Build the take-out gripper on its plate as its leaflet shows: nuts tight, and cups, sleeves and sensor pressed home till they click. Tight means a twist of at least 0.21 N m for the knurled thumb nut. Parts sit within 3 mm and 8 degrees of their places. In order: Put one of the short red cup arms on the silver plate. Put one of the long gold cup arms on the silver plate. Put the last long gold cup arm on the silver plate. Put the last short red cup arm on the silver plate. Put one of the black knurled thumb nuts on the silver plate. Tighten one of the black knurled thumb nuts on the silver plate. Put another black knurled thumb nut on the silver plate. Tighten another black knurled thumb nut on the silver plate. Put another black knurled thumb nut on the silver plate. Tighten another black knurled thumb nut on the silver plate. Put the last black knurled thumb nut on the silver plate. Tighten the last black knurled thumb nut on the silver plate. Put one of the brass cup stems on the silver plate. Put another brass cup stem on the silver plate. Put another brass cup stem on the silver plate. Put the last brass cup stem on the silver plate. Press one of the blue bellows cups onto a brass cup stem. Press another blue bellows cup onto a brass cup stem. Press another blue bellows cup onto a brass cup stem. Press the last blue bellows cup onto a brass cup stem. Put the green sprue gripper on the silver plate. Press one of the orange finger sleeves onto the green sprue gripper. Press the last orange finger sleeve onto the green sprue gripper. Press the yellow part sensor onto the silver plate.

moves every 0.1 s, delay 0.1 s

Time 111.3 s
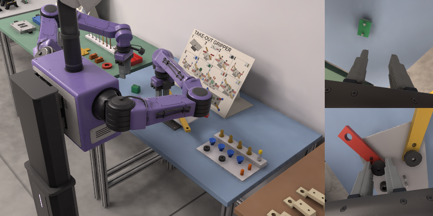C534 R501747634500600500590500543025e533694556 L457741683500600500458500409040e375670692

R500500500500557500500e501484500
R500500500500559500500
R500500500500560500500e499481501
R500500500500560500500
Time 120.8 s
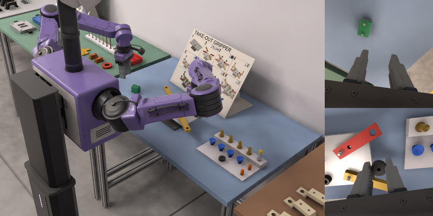C534 R537743605500600500582500443027e535672523 L457741683500600500458500409040e375670692

R492491522500445500500e503508519
R492491522500445500500
R493492522500445500500
R493495520501451500500
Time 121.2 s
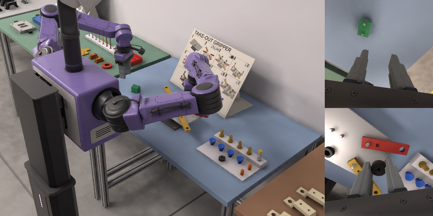C534 R535739613500600499599500510027e536674530 L457741683500600500458500409040e374670692

R494498516501460500500
R495500513500467500500e503519511
R496502511500472500500e505542510
R496507509500477500500e504560510 Le499500500
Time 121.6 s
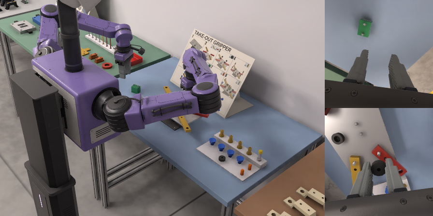C534 R532739619500600500583500555027e537681535 L457741683501600500458500409040e375669692

R499510507500483500500e500561510
R500509503e498541506
R501507501500497500500
hold
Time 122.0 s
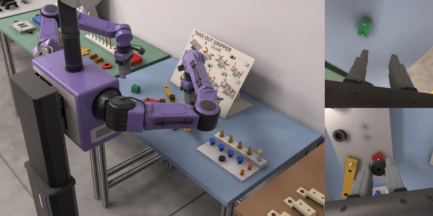C534 R532742621500600500574500567027e537698538 L457741683500600500458500409040e375669692

hold
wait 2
R499501500
R499503500
R499505500
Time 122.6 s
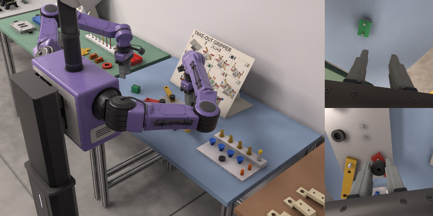C534 R532743621500600500574500567027e537698538 L457741683500600500458500409040e375669692

R500506500e499508500
R500506500e499509500
R500506500e499509499
R500507499e499507499
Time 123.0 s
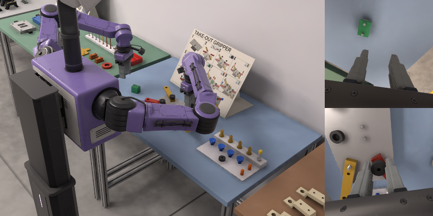C534 R532745621500600500574500567027e536701538 L457741683500600500458500409040e375670692

R500505499e499506499
R500503500
hold
hold
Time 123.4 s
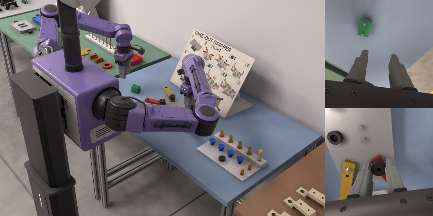C534 R532746621500600500574500567027e536703538 L457741683501600500458500409040e375669692

hold
R500501500500511500500
R500502500500524500500
R500502500500541500500e502490498
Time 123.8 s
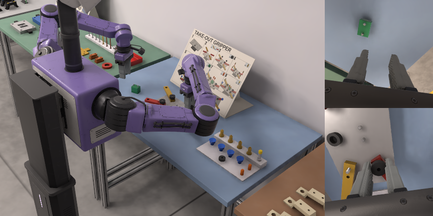C534 R532746621500600500582500557027e536701537 L457741683500600500458500409040e375669692

R500502500500553500500
R500502500500561500500e502487498
R500502500500563500500
R500502500500563500500e501488498
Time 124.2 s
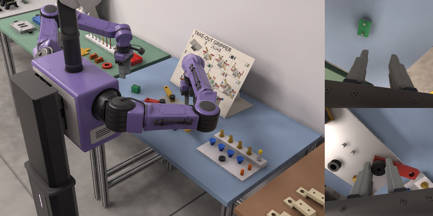C534 R532746621500600500599500488027e537696537 L457741683501600500458501409040e374670692

R500502500500563500500
R500502500500563500500e500490501
R500502500500563500500
R500502500500563500500
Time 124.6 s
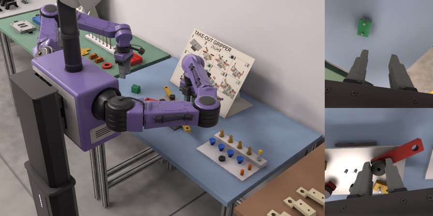C534 R532746621500600500560500420027e537692537 L457741683501600500458500409040e375669692

R500502500500564500500e500487500
R500502500500564500500
R500502500500563500500
R500502500500563500500e499487500
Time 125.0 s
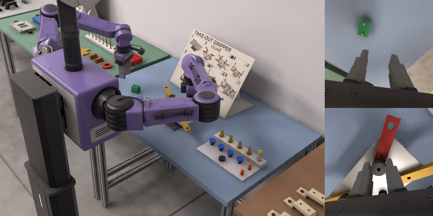C534 R532746621500600500483500401027e537686537 L457741683500600500458500409040e375669692

R500502500500563500500
R500502499500563501500
R500502499500563501500e498486501
R500502499500563500500
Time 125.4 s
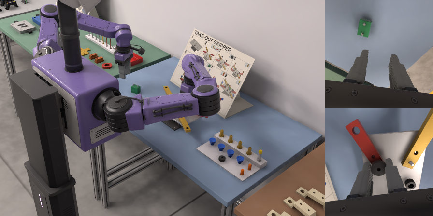C534 R532747621500600500417500444027e537680538 L456741683501600500458500409040e374670692

R500502499500563500500e498488501
R500502499500563500500
R500502499500563500500e497487503
R500502499500563500500
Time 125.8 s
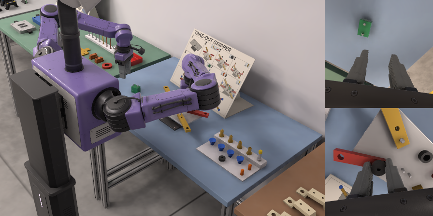C534 R532747621500600500402500522027e535675539 L457741683500600500458500409040e375670692

R500502499500563500500e496486503
R500502499500563500500
R500502499500563500500
R500502499500563500500e493482505
